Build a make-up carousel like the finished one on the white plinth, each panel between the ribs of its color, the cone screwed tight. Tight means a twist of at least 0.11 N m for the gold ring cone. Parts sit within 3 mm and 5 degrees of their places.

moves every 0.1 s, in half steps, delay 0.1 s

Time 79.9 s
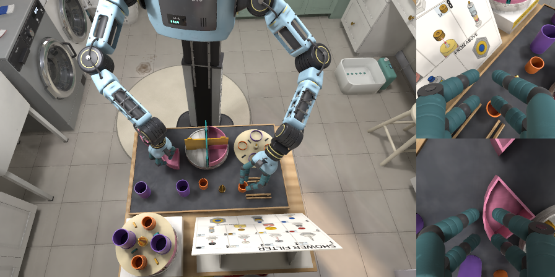C562 R455734356500600500567500575014t519485631i519515631m481515631r481485631e405659410 L536715324448571453433500574014t518515631i519485631m481485631r481515631e592666421

R498540502500510500500
R498544504
R498542504
R498534504e510504499
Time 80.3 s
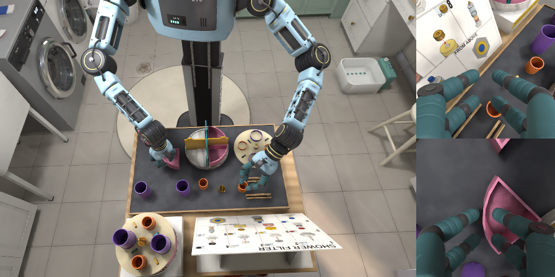C562 R455740356500600500570500571014t519485631i519515631m481515631r481485631e407661410 L536715324448571453433500574014t518515631i519485631m481485631r481515631e592666421

R500522502
hold
hold
R498502502
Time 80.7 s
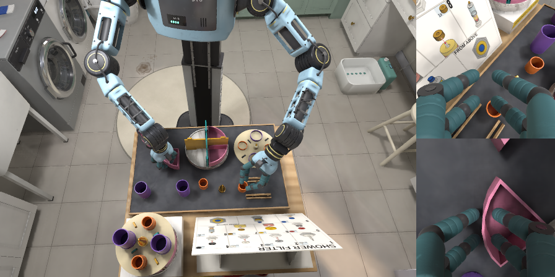C562 R455744356500600500570500571014t519485631i519515631m481515631r481485631e408662410 L536715324448571453433500574014t518515631i519485631m481485631r481515631e592666421

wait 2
Rt500505500i500495500m500495500r500505500
R498502502498498500500
R500502502498496500500t500505500i500495500m500495500r500505500
Rt500505500i500495500m500495500r500505500
R498500502500496500500t500505500i500495500m500495500r500505500
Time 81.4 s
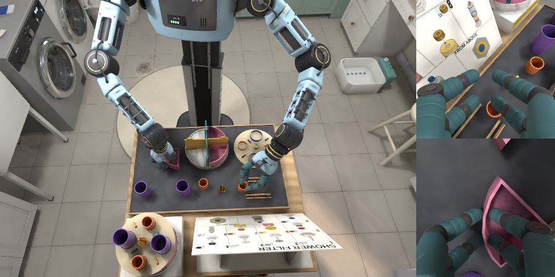C562 R455744356500600500570501572005t519490631i519511631m481510631r481490631e408662411 L536715324448571453433500574014t518515631i519485631m481485631r481515631e592666421

R498500502500496498500t500500499i500495500m500499500r500505500
R498502502500496498500t500504498i500494497m500493497r500506497
R498502502500496500500t500512494i500482490m500481490r500517490
R498502502500496500500t500519490i500474483m500472482r500526483
